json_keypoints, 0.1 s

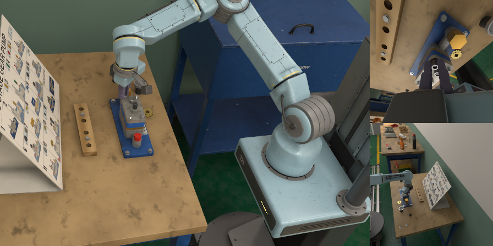R 531 -252 103, 0 0 -100, -74 -68 0, 12. Camera 821 788 1071, -32 -65 -69, -94 28 17
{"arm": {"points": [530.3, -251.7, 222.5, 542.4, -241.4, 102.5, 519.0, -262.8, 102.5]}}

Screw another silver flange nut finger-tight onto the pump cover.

{"arm": {"points": [529.9, -254.5, 221.5, 539.6, -252.1, 101.5, 520.5, -258.0, 101.5]}}
